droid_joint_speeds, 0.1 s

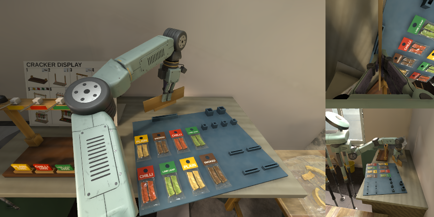R joints -11 112 84 70 76 108 19, 757 -233 155, 3 12 -99, -98 -17 -5, 4. Torso joints 608. Base. Head -20 36. Camera 238 -30 494, 76 -28 -59, -34 -94 0

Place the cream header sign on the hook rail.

[-0.21, 0.13, -0.16, 0.17, -0.17, -0.07, -0.77, 1.00, 0.000, 0.000, 0.000, 0.00, 0.00, 0.00]
